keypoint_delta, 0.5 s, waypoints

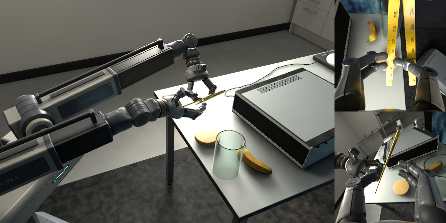R 106 593 813, 80 23 56, 45 39 -80, 33, tips 0 -26 145, 12 24 146, -12 25 146. L 147 674 924, 26 68 -68, -94 0 -35, 10, tips 0 15 129, 12 -12 131, -12 -13 131. Camera 855, 0 62 79, 100 0 0

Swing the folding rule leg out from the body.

R495487494503489500503499494t500500500i500500500m500500500 L513481466525448470506448464t500495497i500504497m500503499
